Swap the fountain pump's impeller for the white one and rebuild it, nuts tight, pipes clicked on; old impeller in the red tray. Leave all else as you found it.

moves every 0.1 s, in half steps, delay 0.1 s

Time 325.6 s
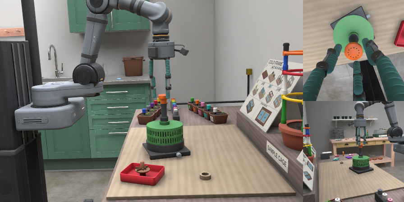C511 R513549552501600500546499411054e457461563

R487448500500500500540
R478456501500500500540
R470462500499500502540
R466474501501500503532
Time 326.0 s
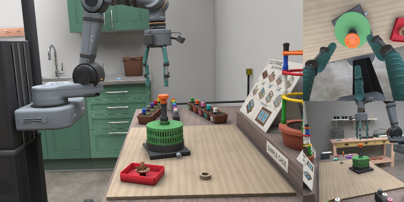C511 R509538552501600499546499411082e452460563

R464484500
R470494500499500502500
R478504501
hold
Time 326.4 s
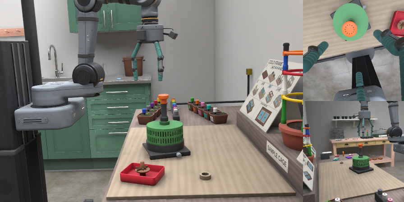C511 R503535552500600499546499411110e445459564

hold
hold
hold
hold
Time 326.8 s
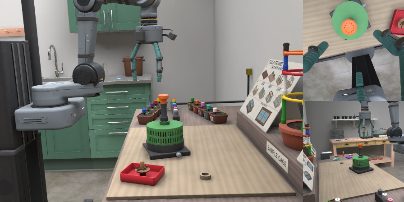C511 R502536552500600499546499411110e444459564

hold
hold
hold
hold
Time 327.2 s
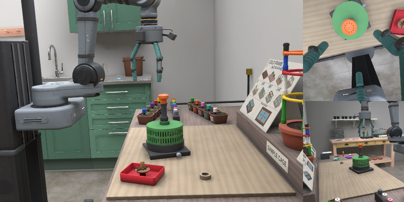C511 R502536552500600499546499411110e445459564

hold
hold
hold
hold
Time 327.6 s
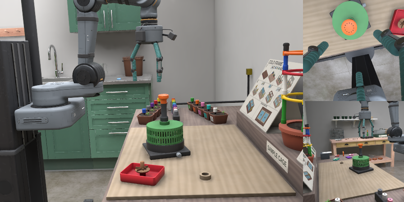C511 R502536552500600499546499411110e445459564

done
